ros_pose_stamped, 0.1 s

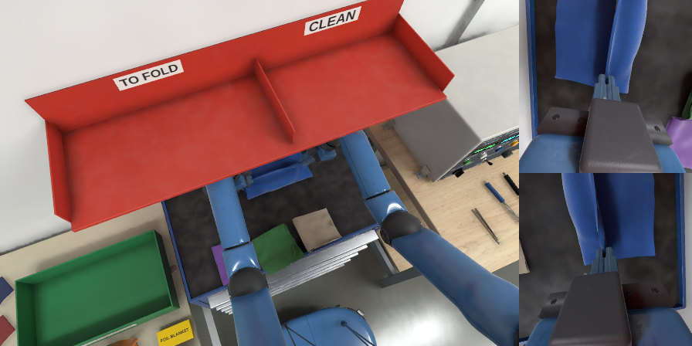R 695 -83 51, 9 41 -91, 99 5 12, 4. L 684 125 52, 13 -39 -91, -99 -4 -12, 4. Base. Camera 249 197 991, 43 -11 -90, -29 -96 -2
right_pose: {position: {x: 0.6945, y: -0.0832, z: 0.0508}, orientation: {x: -0.665, y: -0.715, z: -0.188, w: 0.110}}
right_gripper: {position: 0.0043}
left_pose: {position: {x: 0.6840, y: 0.1251, z: 0.0520}, orientation: {x: 0.696, y: -0.686, z: 0.186, w: 0.097}}
left_gripper: {position: 0.0040}
base: {forward: 0.0000, left: 0.0000, turn_left: 0.000}

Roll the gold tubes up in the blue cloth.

right_pose: {position: {x: 0.6974, y: -0.0825, z: 0.0473}, orientation: {x: -0.671, y: -0.714, z: -0.171, w: 0.105}}
right_gripper: {position: 0.0041}
left_pose: {position: {x: 0.6876, y: 0.1246, z: 0.0476}, orientation: {x: 0.699, y: -0.688, z: 0.172, w: 0.094}}
left_gripper: {position: 0.0039}
